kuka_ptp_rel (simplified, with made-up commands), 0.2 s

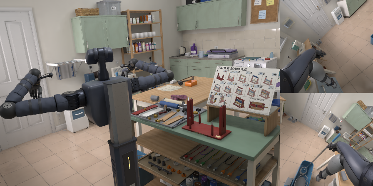R joints 68 93 -43 124 79 -66 37, 468 -385 294, 23 5 -97, 97 -2 23, 96, tips 15 -12 123, 21 106 124, 4 106 125, -13 107 122, -28 104 102. L joints 94 85 -58 128 87 -91 42, 408 346 302, 1 1 -100, -100 0 -1, 96, tips 15 12 123, 21 -106 124, 4 -106 125, -13 -107 122, -28 -104 102. Torso joints 693. Base. Camera -1278 584 701, 81 -52 -26, -56 -83 -8

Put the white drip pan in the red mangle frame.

L: PTP_REL {A1 0.01, A2 0.05, A3 0.02, A4 0.03, A5 0.03, A6 0.01, A7 -0.01}
SET_base({forward 46.4, left 0.0, turn_left 0.01})
